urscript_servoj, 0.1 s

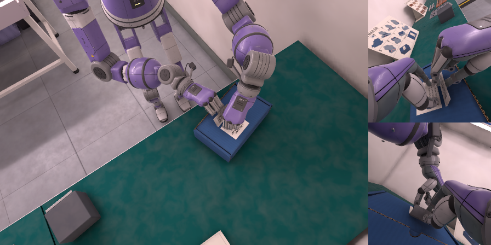R joints 44 7 -46 101 -33 -33 52, 557 103 102, 67 34 -66, 62 23 75, 0, tips 16 36 123, 16 57 124, 7 45 64, -10 42 57. L joints 70 23 -26 83 55 -82 -29, 592 122 89, -1 1 -100, -59 81 1, 18, tips 15 -24 124, 15 -69 125, 6 -44 74, -10 -40 66. Torso joints 423. Base. Camera 841 -72 830, -39 6 -92, 39 92 -10
servoj([0.7629, 0.1269, -0.8054, 1.7609, -0.5767, -0.5710, 0.9032]) # right
rq_move(255) # right
set_thumb([0.016, 0.036, 0.123]) # right
set_index([0.016, 0.057, 0.124]) # right
set_middle([0.007, 0.045, 0.064]) # right
set_ring([-0.010, 0.042, 0.057]) # right
servoj([1.2181, 0.3964, -0.4541, 1.4456, 0.9600, -1.4323, -0.5008]) # left
rq_move(207) # left
set_thumb([0.015, -0.024, 0.124]) # left
set_index([0.015, -0.069, 0.125]) # left
set_middle([0.006, -0.044, 0.074]) # left
set_ring([-0.010, -0.040, 0.066]) # left
set_torso([0.423])
set_base([0.000, 0.000, 0.0000])

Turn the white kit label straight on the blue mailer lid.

servoj([0.7336, 0.1774, -0.8227, 1.8434, -0.5788, -0.6055, 0.9156]) # right
rq_move(197) # right
set_thumb([0.016, 0.017, 0.124]) # right
set_index([0.015, 0.073, 0.125]) # right
set_middle([0.007, 0.042, 0.069]) # right
set_ring([-0.010, 0.040, 0.063]) # right
servoj([1.2171, 0.3949, -0.4607, 1.4398, 0.9535, -1.4351, -0.4996]) # left
rq_move(202) # left
set_thumb([0.015, -0.023, 0.124]) # left
set_index([0.015, -0.073, 0.126]) # left
set_ring([-0.010, -0.040, 0.067]) # left
set_base([0.000, 0.000, 0.0001])
